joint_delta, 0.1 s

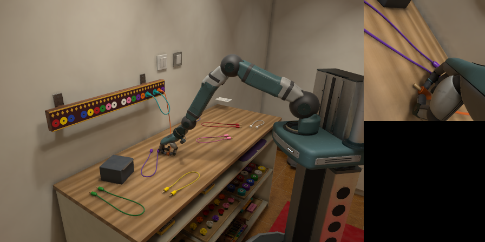R joints 31 59 93 -10 -9, 599 -316 798, -3 -9 -100, 91 -41 1, 4, tips 18 31 106, 18 59 108, 7 43 72. Torso joints 673. Base. Camera 710 968 1506, -13 -92 -37, -99 15 0

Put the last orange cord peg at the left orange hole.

R506502503498639496t500503499i500497499m500500497 B500500500
